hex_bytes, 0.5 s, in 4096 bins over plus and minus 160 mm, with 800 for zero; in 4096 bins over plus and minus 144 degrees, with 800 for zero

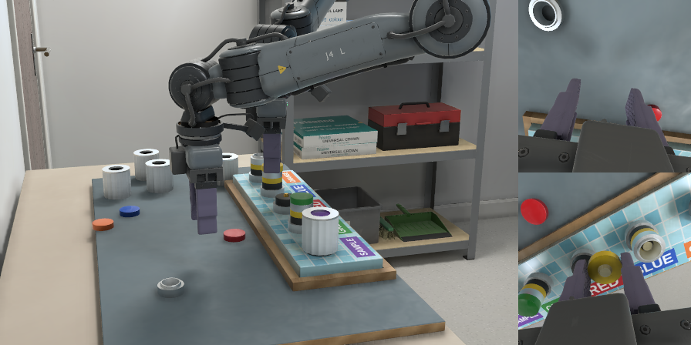R 20 352 1232, 0 100 1, 6 -1 100, 37. L -89 383 1030, 1 100 0, -24 0 97, 54. Base. Camera 474, 0 29 96, 100 1 0

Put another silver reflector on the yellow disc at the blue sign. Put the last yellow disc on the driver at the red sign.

6E567392D800800800B01AD14499A48008008006D7800800800
